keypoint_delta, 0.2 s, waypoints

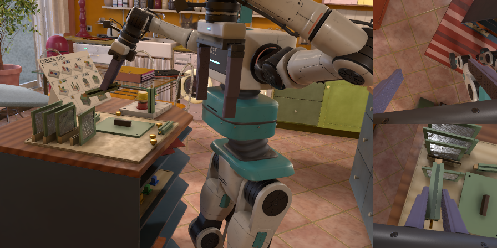R -269 272 1184, -43 90 0, 15 7 99, 24. L 69 185 706, 0 100 0, -35 0 94, 128. Base. Camera 1356, 2 32 95, 100 -5 0

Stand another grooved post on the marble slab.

R499489540514506508520508488 L500500500 B500500500
